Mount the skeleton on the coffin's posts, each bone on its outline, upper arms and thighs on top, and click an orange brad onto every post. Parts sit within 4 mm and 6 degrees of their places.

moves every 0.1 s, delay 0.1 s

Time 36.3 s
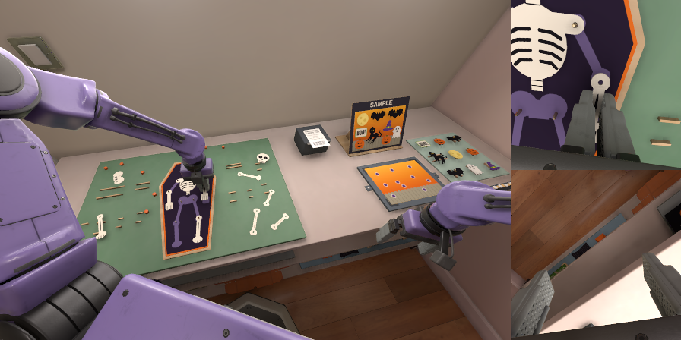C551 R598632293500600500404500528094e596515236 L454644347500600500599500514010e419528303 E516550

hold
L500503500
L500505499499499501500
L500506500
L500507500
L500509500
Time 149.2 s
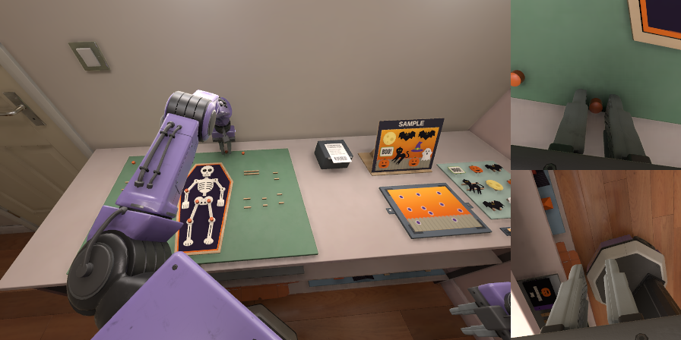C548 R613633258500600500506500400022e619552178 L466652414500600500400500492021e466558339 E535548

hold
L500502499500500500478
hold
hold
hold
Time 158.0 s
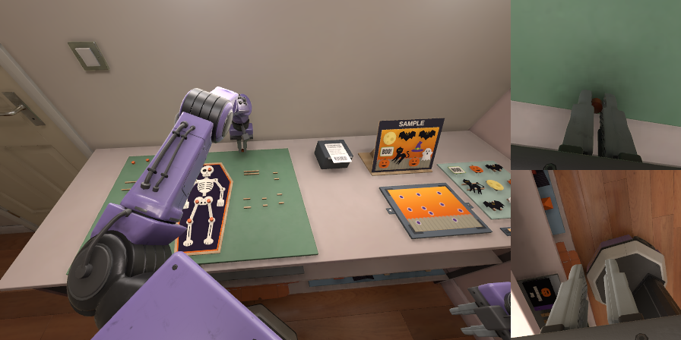C548 R613633258500600500506500400022e618552178 L485645410500600500400500493012e475555336 E535548

L465488446
L458495435
L455499430
L457503433
L463508441
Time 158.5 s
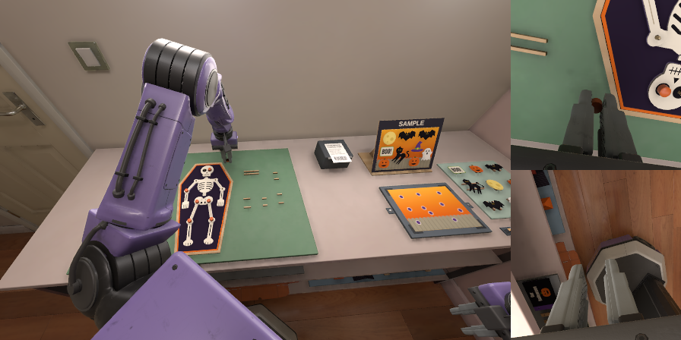C548 R613633258499600500506500400022e618552178 L470641386500600501400501493012e472532324 E535548

L472512455
L482513471
L490510484
hold
hold
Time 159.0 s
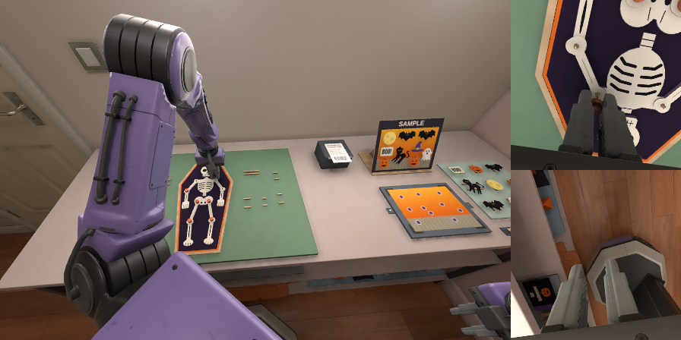C548 R613633258500600500506500400022e618552178 L460645371500600500400500493012e467524319 E535548

hold
hold
L500502500
L500505500
L500506500
L500507500
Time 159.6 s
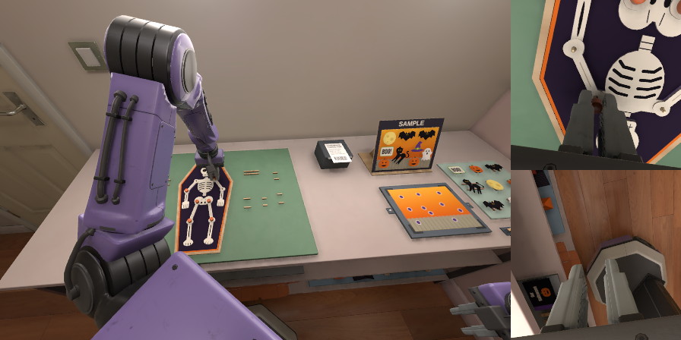C548 R613633258500600500506500400022e618552178 L460647370500600500400500493012e467525320 E535548

L500506500
L500506500
hold
hold
hold
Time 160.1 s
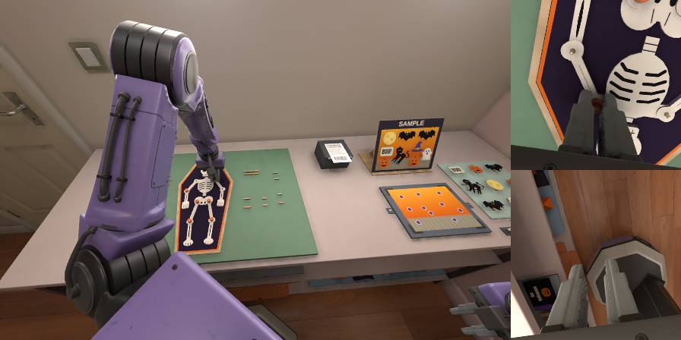C548 R613633258500600500506500400022e618552178 L460649370500600500400500493012e466526321 E535548

L500500500500500500510
hold
L500499500
L500493500
L498487499
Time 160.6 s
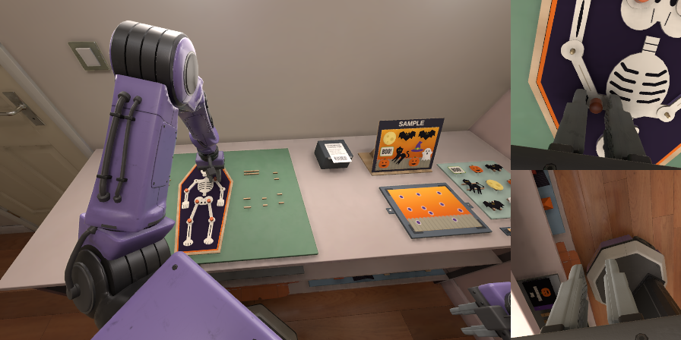C548 R613633258500600500506500400022e618552178 L460649370500600500400500493022e466526321 E535548

L492487499
L487493498
L488501499
L493506499
L497510500
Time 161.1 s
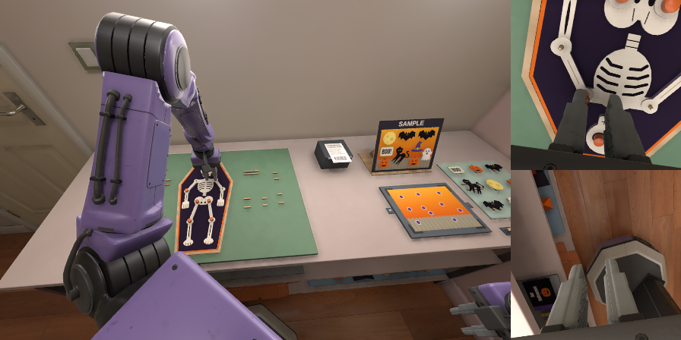C548 R613633258500600500506500400022e619552178 L456646370500600500400500493022e465524319 E535548

L500511500
L500513500
L500516500
hold
hold
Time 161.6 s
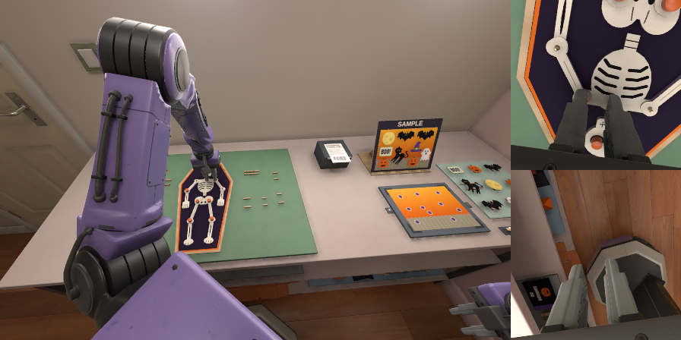C548 R613633258500600500506501400022e618553179 L456647371501600501400501493021e463525322 E535548

hold
L500504500
L497492501498501501500
L486485504499510501500
L471480509500521501500e482491495
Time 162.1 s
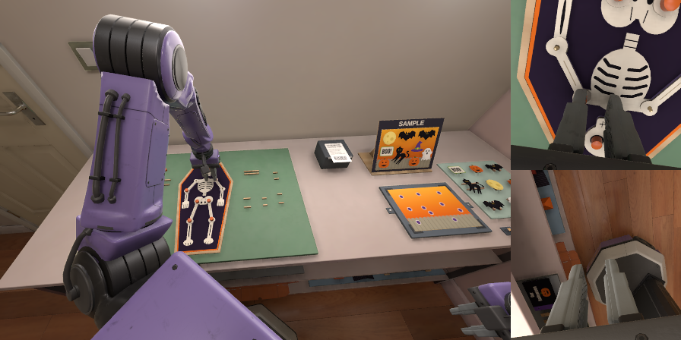C548 R613633257500600500506500400022e618552177 L456646370501600500400501494022e463524320 E535548

L453483512500533501500
L439491517500541500500
L430498520500545500500
L427501522500546500500
L427502521500547501500
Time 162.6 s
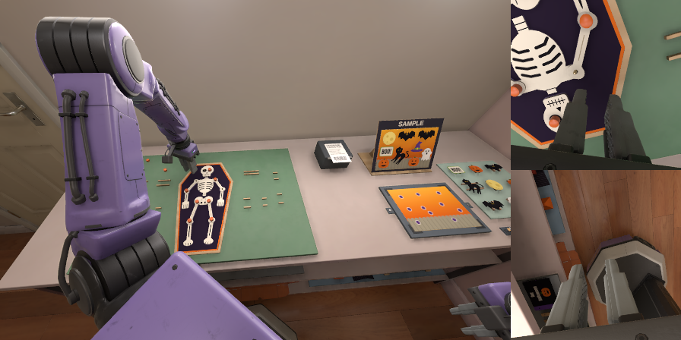C548 R613633258499600500506500400022e618552178 L433641377501600500411501546022e447524320 E535548

L429503519501546501500
L438510517501541501500
L450515514501534500500
L469514509500522501500
hold
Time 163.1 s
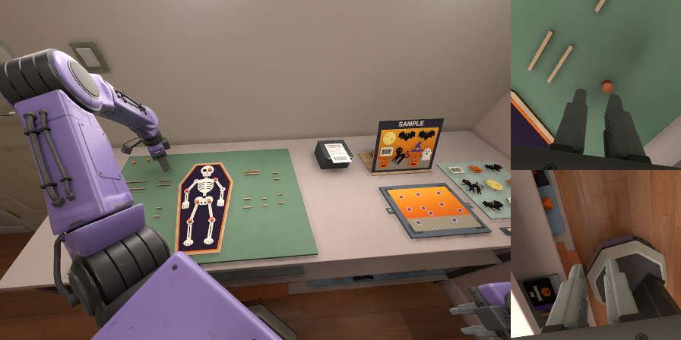C548 R613633258500600500506500400022e619553178 L406645384501600500454500589022e423534322 E535548

hold
L501499500
hold
hold
hold
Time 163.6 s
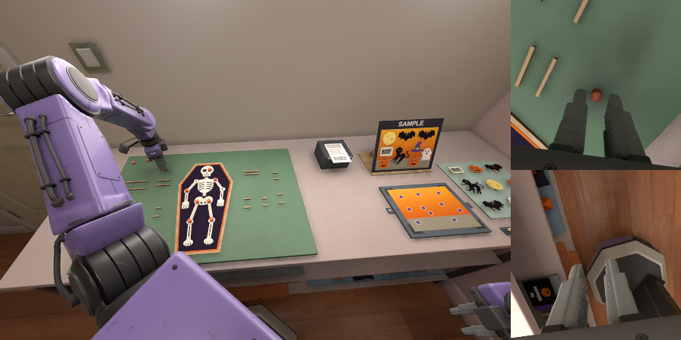C548 R613633258500600500506500400022e618552178 L404646385499600500459500591022e421537323 E535548

L500508501500500499500
L500514500
L500518500
L499516500
L499510500
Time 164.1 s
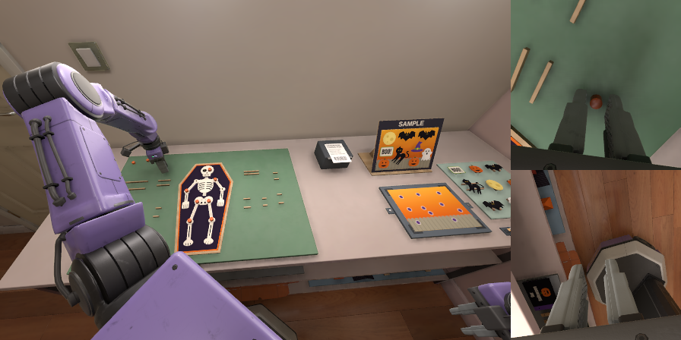C548 R613633258500600500506500400022e619552178 L404650385500600500459500591022e420540324 E535548

L500504500
hold
hold
hold
L501501500500500499478
hold
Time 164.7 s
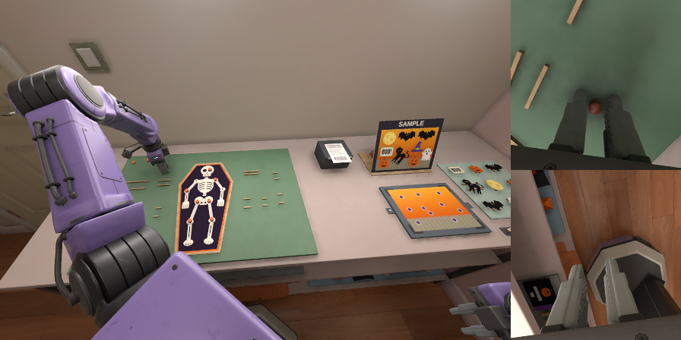C548 R613633258500600500506500400022e618552178 L404652385500600500459500591022e419541325 E535548

hold
L500501500500500500500
L500494500
L500480500
L508471500500501500500
L521470498500503500500
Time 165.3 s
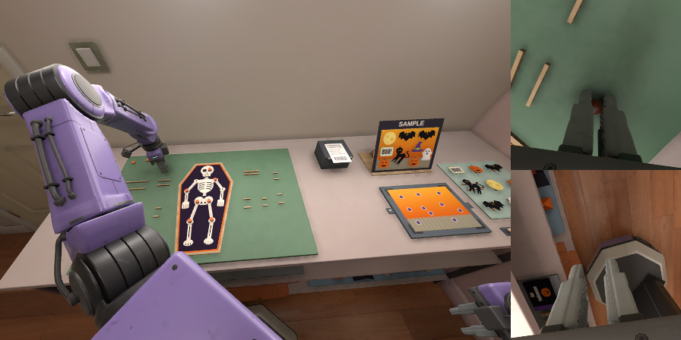C548 R613633258500600500506500400022e619552178 L404650385500600500459500591012e420540323 E535548

L539479498500505500500
L556488498500507500500
L567496498500508500500
L572500497500508500500
L568504496499508499500
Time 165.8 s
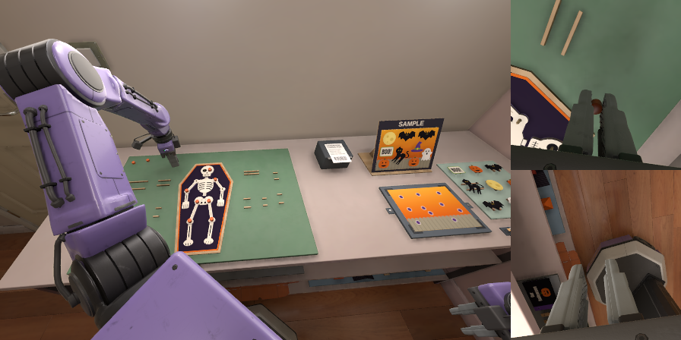C548 R613633258500600500506500400022e619552178 L421641385500600501466499594012e428531321 E535548

L559509496499507499500
L544512498500505499500
L528512499500503499500
L516509499500502499500
hold
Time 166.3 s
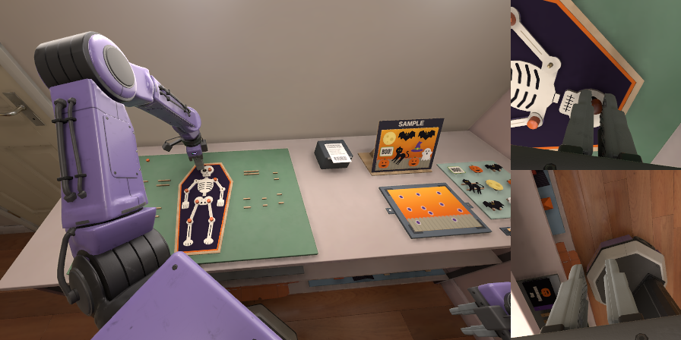C548 R613633258500600500506500400022e618552178 L444645383500600500475500597012e439530325 E535548

hold
hold
hold
L500502501500500501500
L500504501
L500506500
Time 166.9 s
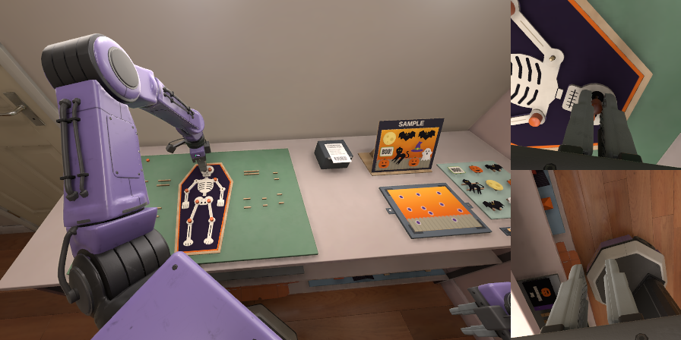C548 R613633258500600500506500400022e619552178 L446646383500600500475500597012e441531326 E535548

L500506500
L499506500
L499505500
hold
L500502500
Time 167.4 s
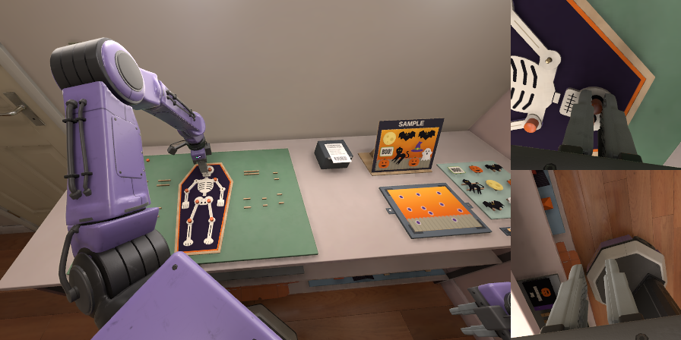C548 R613633258500600500506500400022e619552178 L446649383500600500475500597012e441532327 E535548

hold
hold
hold
L500500500500500500510
hold
hold
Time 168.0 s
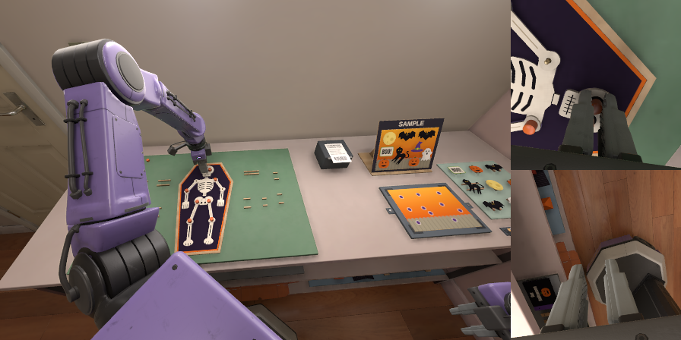C548 R613633258500600500506500400022e618552178 L446649383500600500475500597017e441532327 E535548

hold
L500496500
L500489500
L499486504
L498489510
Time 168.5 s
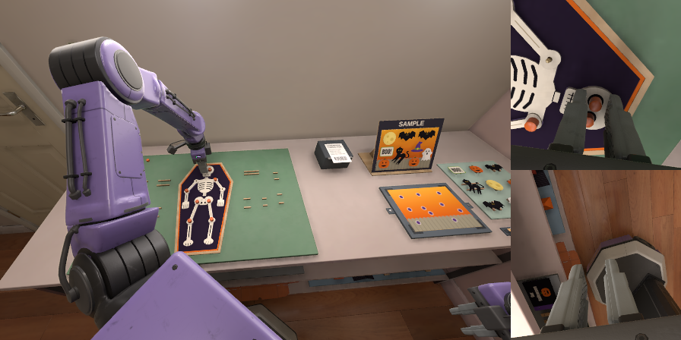C548 R613633258500600500506500400022e619552178 L446647383500600500476500597022e441532326 E535548

L497497513
L498504509
L499509505
L500511501
L500512500
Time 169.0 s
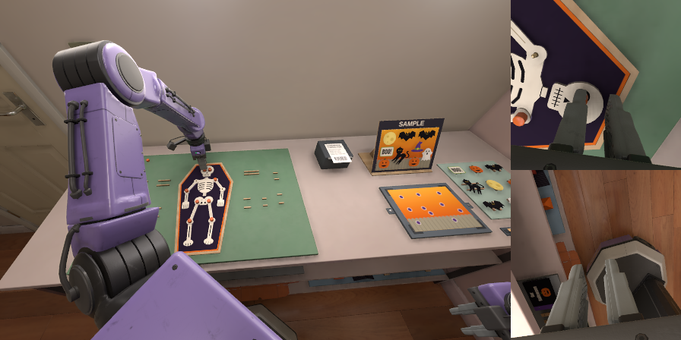C548 R613633258500600500506500400022e618552178 L446647387500600500476500597022e440533328 E535548

L500516500
L500518500500500500500
hold
hold
hold
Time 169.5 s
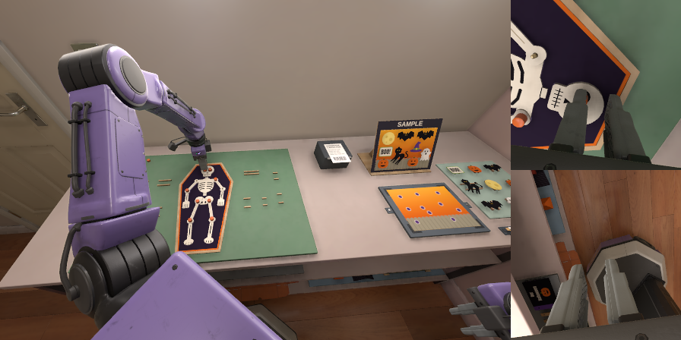C548 R613633258499600500506501400022e618553180 L446647389500600500476499597021e440534330 E535548

L499504500
L497492500500498500500
L486485503500491500500
L471480506501483500500
L452483508501473500500
L437491511500467500500
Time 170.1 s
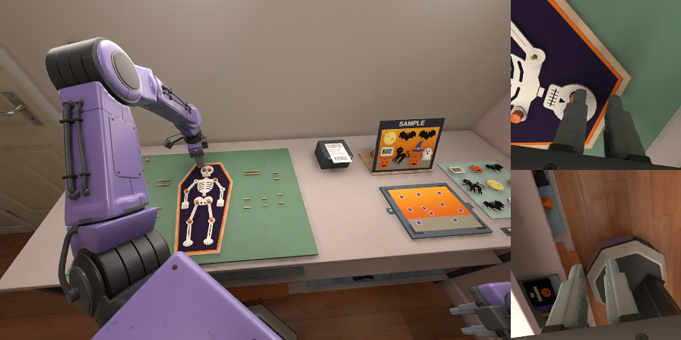C548 R613633257500600500506500400022e618552177 L442643388500600500467500594022e439531325 E535548

L428498514500463500500
L425501515500462500500
L426500514500462501500
L426500513500462501500
L426501513500462501500
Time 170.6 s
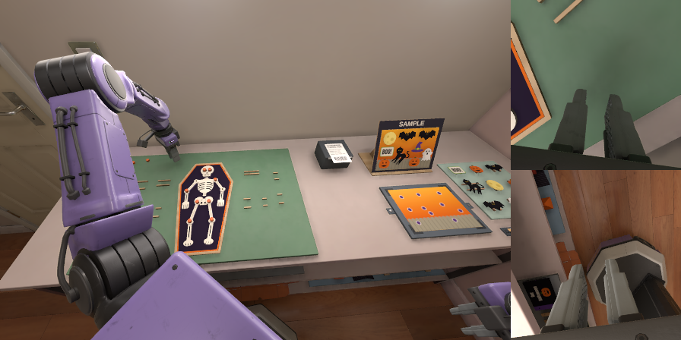C548 R613633258500600500506500400022e619552177 L412641393500600500424500565022e430537327 E535548

L428504514500463500500
L437510513500467500500
L450515510501472501500
L469513505501482501500
L485507502
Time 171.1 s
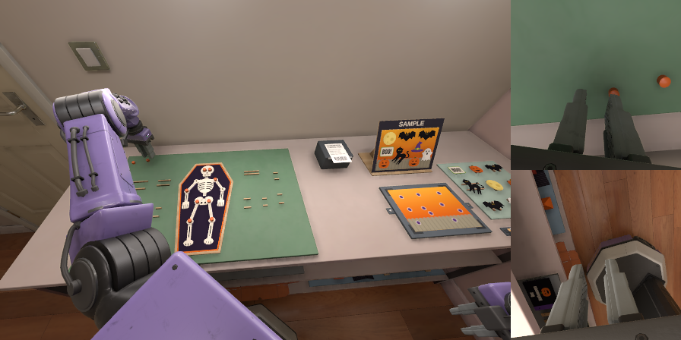C548 R613633258500600500506500400022e619552178 L384644399500600499402501517022e420555331 E535548

hold
hold
hold
L501508501
L502515501
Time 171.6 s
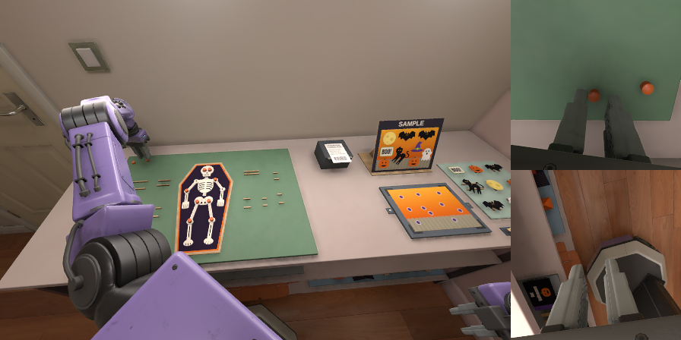C548 R613633258500600500506500400022e618552178 L379646400500600500400500510022e418559332 E535548

L501518500
L500516500
hold
hold
L501501500
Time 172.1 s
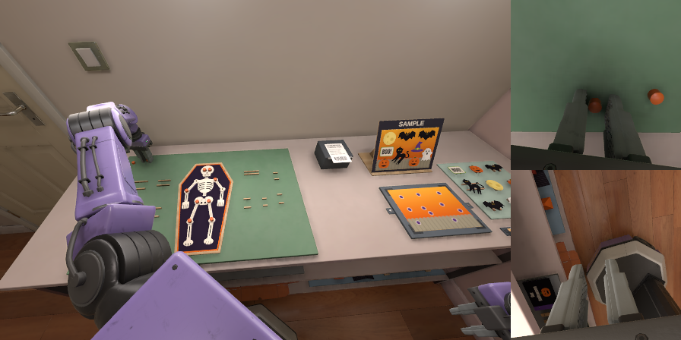C548 R613633258500600500506500400022e619552178 L380652400500600500401500510022e418563333 E535548

hold
hold
L501501500500500500478
hold
hold
hold
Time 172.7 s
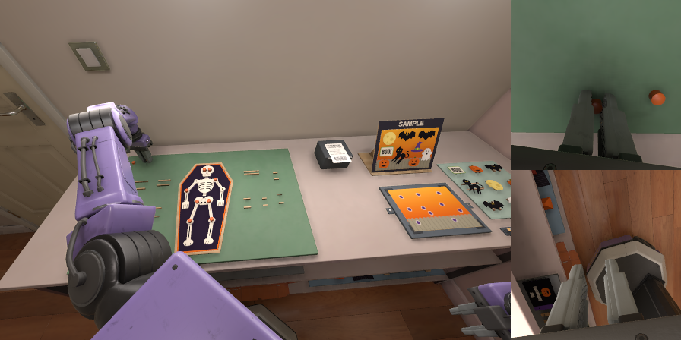C548 R613633258500600500506500400022e618552178 L380652400500600500400500510011e418563333 E535548

L500499500
L500487501
L502474500
L513469494
L527474486
L543484477
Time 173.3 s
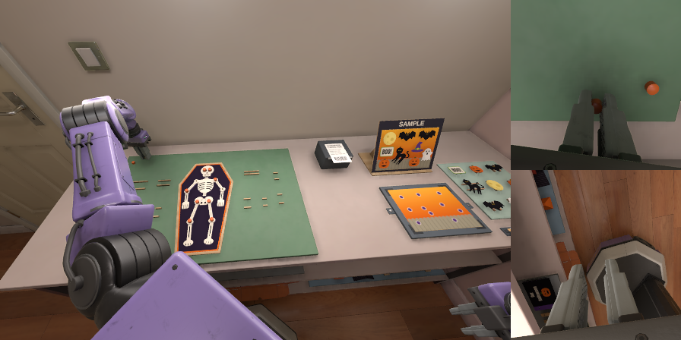C548 R613633258500600500506500400022e619552178 L381645399500600501401500510011e419557332 E535548

L555492471499500500500
L562497467
L565499466
L566499465
L567500465
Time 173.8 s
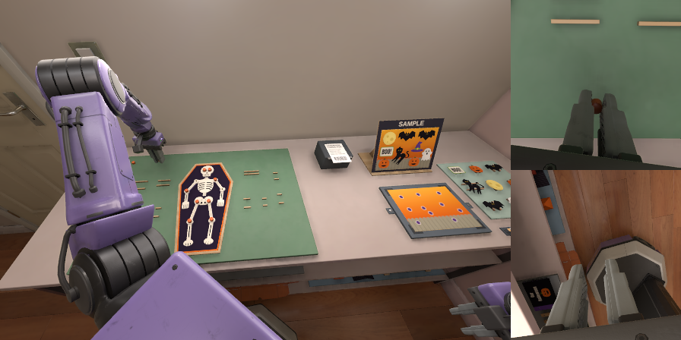C548 R613633258500600500506500400022e618552178 L404641388499600501400499510011e432536327 E535548

L567501466
L566503467
L558507471
L548511475
L533512482
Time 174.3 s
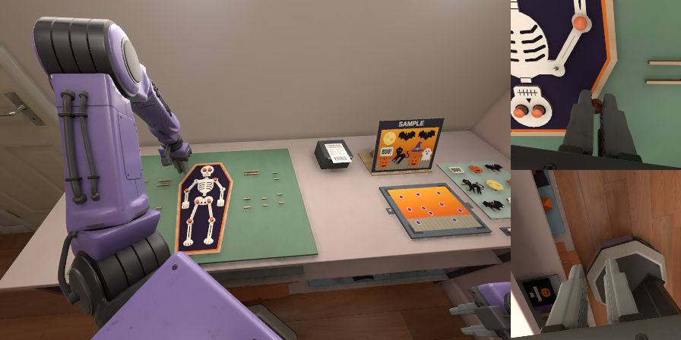C548 R613633258500600500506500400022e618552178 L431642374499600500400499510011e447524320 E535548

L521511489
L511507495
hold
hold
hold
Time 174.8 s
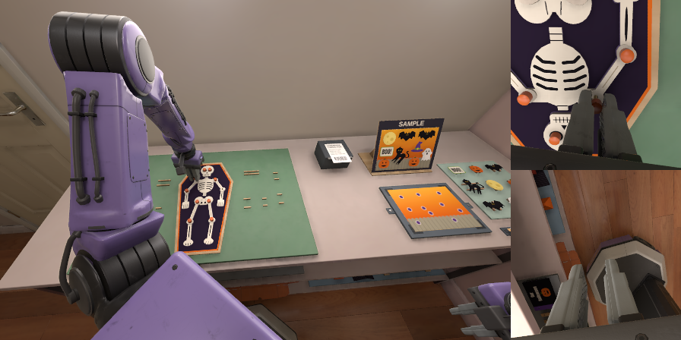C548 R613633258500600500506500400022e619552178 L441646369500600500401500510011e452523320 E535548

hold
L500502500
L500505500
L500507500
L500507501
L499506501
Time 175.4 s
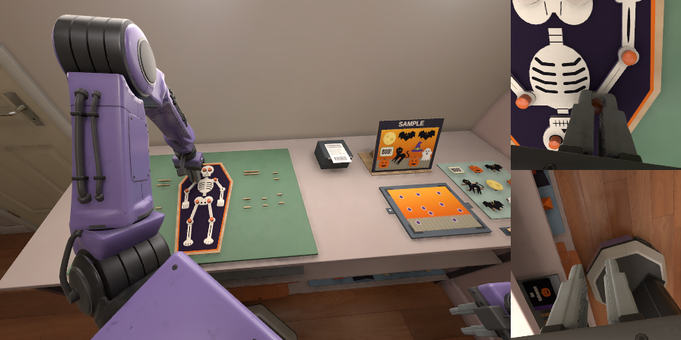C548 R613633258500600500506500400022e618552178 L441647369500600500401500510011e452524321 E535548

L499505500
L500504500
hold
hold
hold
L500500500500500500510
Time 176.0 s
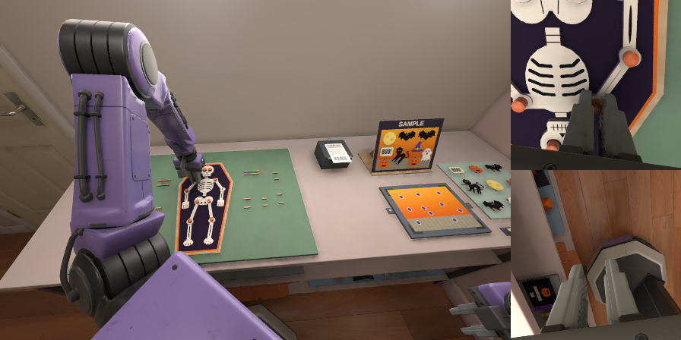C548 R613633258500600500506500400022e618552178 L441649369500600500401500510011e451525322 E535548

hold
hold
hold
L500496500
L500489500
L496486500
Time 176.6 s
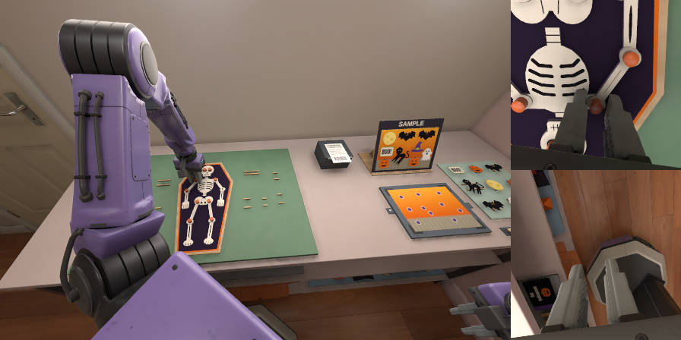C548 R613633258500600500506500400022e618552178 L441649369500600500401500510021e451525322 E535548

L489490501
L487497501
L490504501
L495508501
L499511500
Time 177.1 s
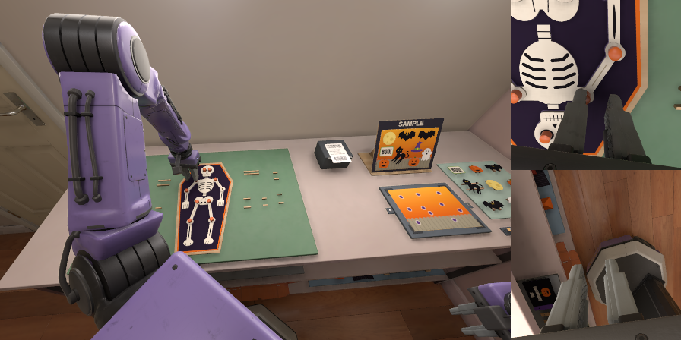C548 R613633258500600500506500400022e619552178 L438646369500600500401500510021e450524320 E535548

L500512500
L500515499
L500516500
hold
hold
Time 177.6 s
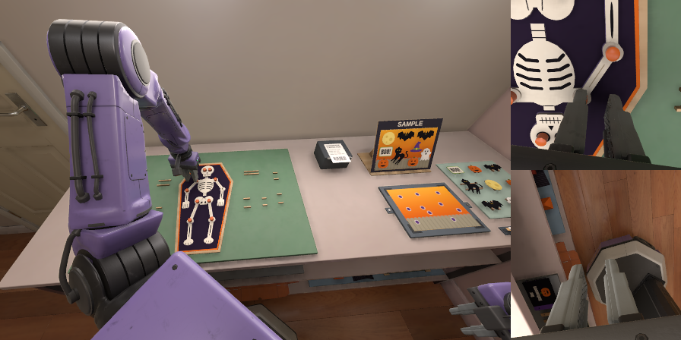C548 R613633258499600500506500400022e618553179 L437647371500600501401500510021e448525323 E535548

hold
L500504500499500501503
L498492501499498501503e508494494
L488485505499491501500e506493493
L474480510500481501500e501496496
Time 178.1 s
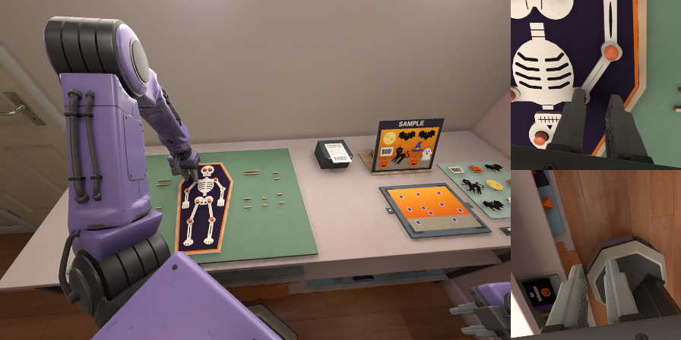C548 R613633258500600500506500400022e619552178 L437646369500600500400500509024e449524320 E535548

L457483515500471500500e492504504
L443491520500464500500
L435498524500461500500
L432501526500459500500
L432500526500459501500
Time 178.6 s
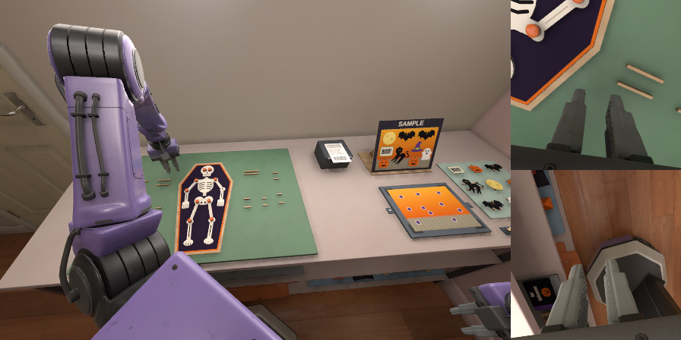C548 R613633258500600500506500400022e619552178 L416641377500600500407500463024e445527323 E535548

L432499524500459501500
L432500524501459501500
L432501525501459501500
L432503526501459500500
L434505525500460500500
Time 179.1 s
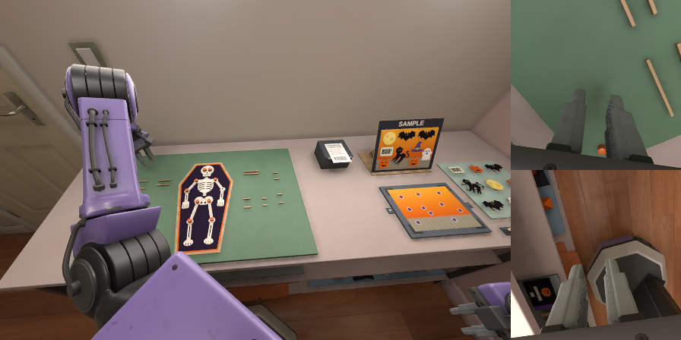C548 R613633258499600500506500400022e618552178 L387641388500600500446500416024e433542331 E535548

L443510521500464500500
L454515517501470501500
L471512510501480501500
L485506505
hold
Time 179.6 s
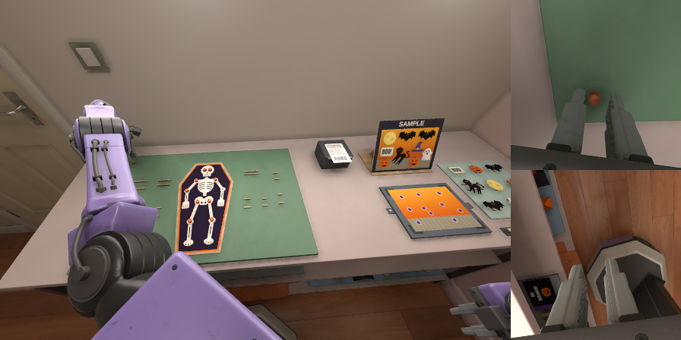C548 R613633258500600500506500400022e619552178 L366646396500600499489499401024e417567333 E535548

hold
hold
L500508500
L500516500501500501500
L500519500
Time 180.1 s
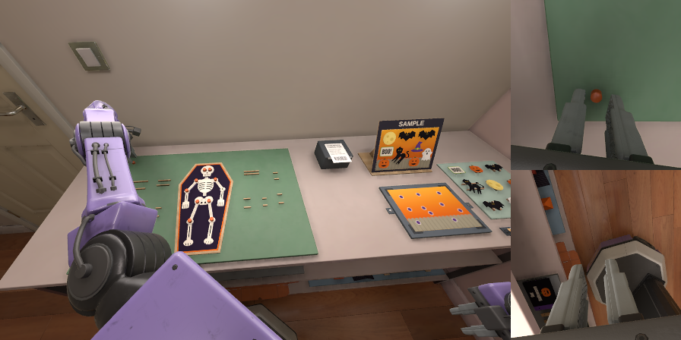C548 R613633258500600500506500400022e618552178 L366647396500600500490500401024e416570332 E535548

L500516500
hold
hold
hold
L500501500500500500476
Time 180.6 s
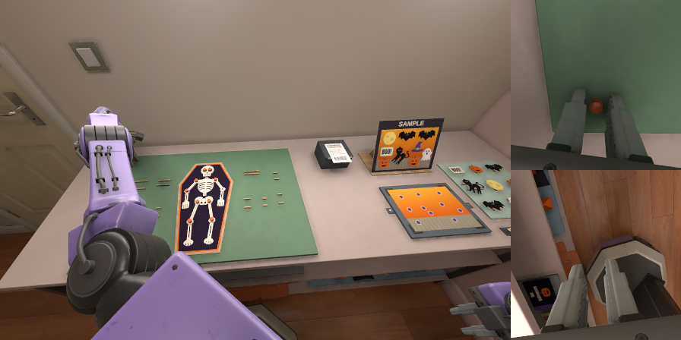C548 R613633258500600500506500400022e618552178 L366652396499600501490501401024e416572333 E535548

hold
hold
hold
L500499501
L500487501
L502475500
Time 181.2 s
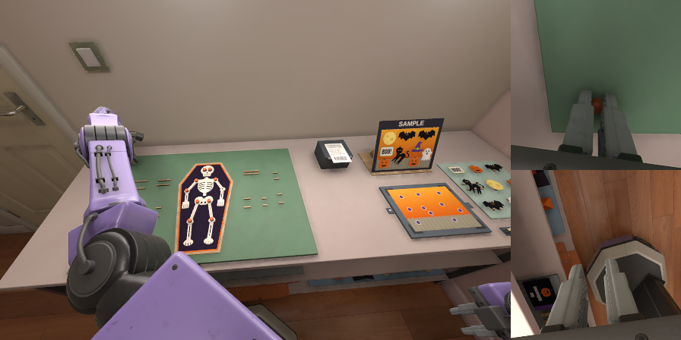C548 R613633258500600500506500400022e619552178 L366651396499600500490500401012e416571333 E535548

L515470496500501499500
L529474490500502500500
L547483483499502500500
L559490477499503500500e551441499
L567496474499503500500
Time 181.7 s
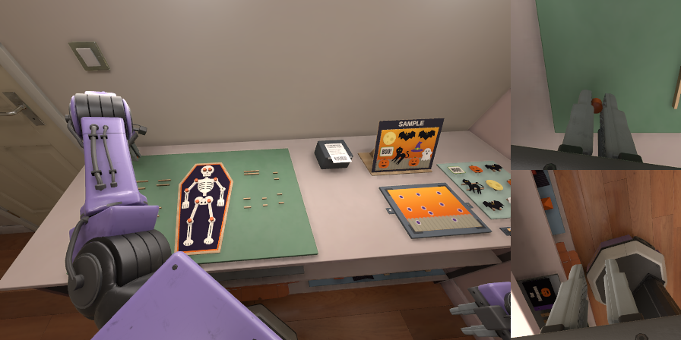C548 R613633258500600500506500400022e619552178 L377642393500600501488501401012e423555333 E535548

L570498472499503500500
L572500473499503500500
L572500473499504500500
L572501474499504499500
L573501474499504499500
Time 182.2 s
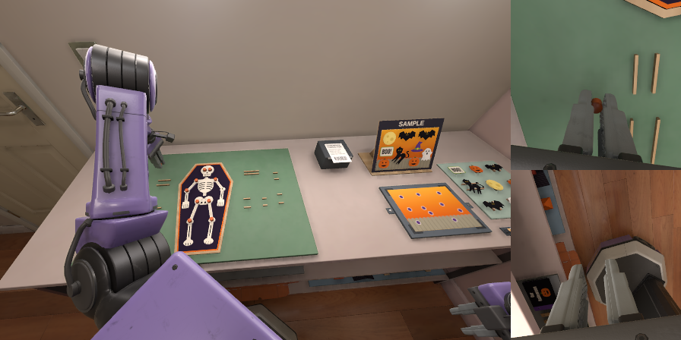C548 R613633258500600500506500400022e618552178 L406641381499600501483501401012e446535330 E535548

L573501474499503499500
L573501474500503499500
L573501474500503500500e544485477
L572501474499504500500e544488476
L572502474499504500500e543491475
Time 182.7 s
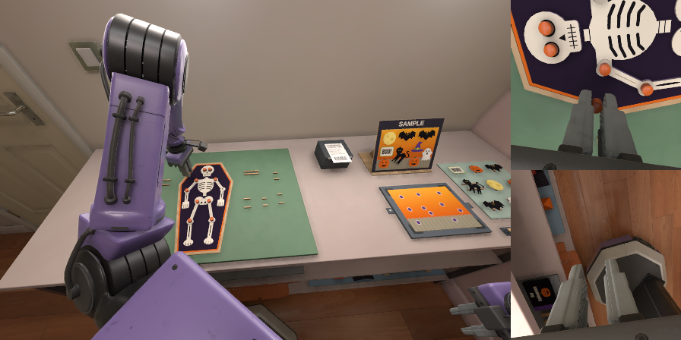C548 R613633258500600500506500400022e619552178 L437641370499600501478501402012e464525321 E535548

L571503474499504499500e538493475
L563507477
L552511481499503499500
L536513487
L523512492
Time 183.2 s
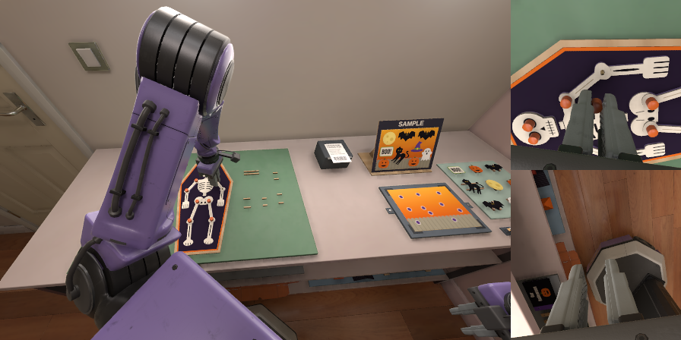C548 R613633258500600500506500400022e618552178 L464643361499600501474500404012e480523311 E535548

L511508496
hold
hold
hold
hold
L501502501
